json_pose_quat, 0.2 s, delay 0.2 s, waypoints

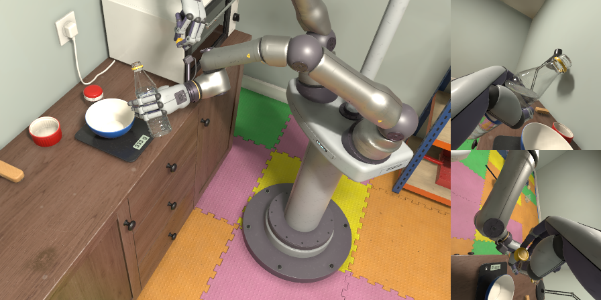R 557 -161 320, 43 4 -90, -11 99 -1, 21, tips 16 31 136, 24 71 138, 5 65 137, -11 28 71. L 716 -105 178, 84 -39 -38, -53 -74 -41, 9, tips 17 -38 134, 24 -67 135, 5 -61 135, -13 -62 130. Camera 908 775 997, -33 -58 -75, -91 41 9
{"right": {"position": [0.557, -0.161, 0.320], "rotation": [0.221, -0.056, 0.974, 0.007], "gripper": 0.021, "thumb": [0.016, 0.031, 0.136], "index": [0.024, 0.071, 0.138], "middle": [0.005, 0.065, 0.137], "ring": [-0.011, 0.028, 0.071]}, "left": {"position": [0.716, -0.105, 0.178], "rotation": [0.008, -0.750, 0.357, -0.557], "gripper": 0.009, "thumb": [0.017, -0.038, 0.134], "index": [0.024, -0.067, 0.135], "middle": [0.005, -0.061, 0.135], "ring": [-0.013, -0.062, 0.130]}}

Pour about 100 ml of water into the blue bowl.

{"right": {"position": [0.558, -0.161, 0.319], "rotation": [0.220, -0.056, 0.974, 0.007], "gripper": 0.006, "thumb": [0.018, 0.059, 0.126], "index": [0.022, 0.052, 0.131], "middle": [0.005, 0.053, 0.131], "ring": [-0.011, 0.028, 0.070]}, "left": {"position": [0.744, -0.080, 0.152], "rotation": [0.068, -0.758, 0.394, -0.516], "gripper": 0.000, "thumb": [0.019, -0.052, 0.130], "index": [0.024, -0.061, 0.134], "ring": [-0.013, -0.061, 0.130]}}
